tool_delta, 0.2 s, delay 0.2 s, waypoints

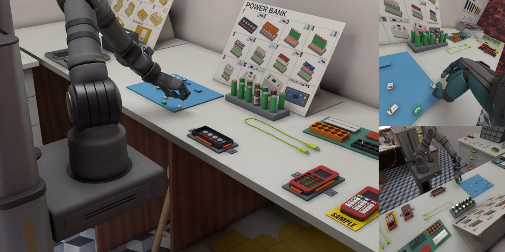R -34 600 1431, 22 88 43, 90 0 -45, 7, tips 15 25 90, 15 54 91, 5 36 63. Base. Camera 640, 0 44 90, 100 0 0

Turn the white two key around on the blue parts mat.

R495496513501501499501t500500500i500500500m500500500 B499500500
